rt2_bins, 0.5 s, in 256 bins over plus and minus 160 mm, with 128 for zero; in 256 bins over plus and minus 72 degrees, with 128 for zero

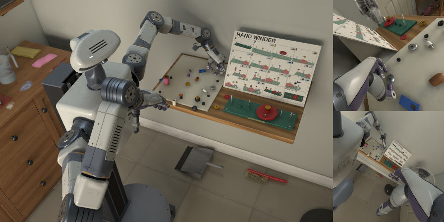R 299 -118 458, -1 0 -100, 18 98 0, 96, tips 15 -12 123, 21 106 124, 4 106 125, -13 107 122, -28 104 102. L 304 700 17, -2 -8 -100, -96 28 0, 22, tips 16 -21 106, 17 -72 108, 6 -43 75, -10 -40 67, -21 -39 60. Base. Camera 680 -744 1186, -32 64 -70, 93 36 -9

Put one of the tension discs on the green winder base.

0 128 128 128 128 128 128 0 128 128 128 128 128 128 128 128 128 128 128 128 128 128 128 128 128 119 128 128 129 196 128 128 128 128 128 128 128 128 128 128 128 128 128 128 128 128 128 128
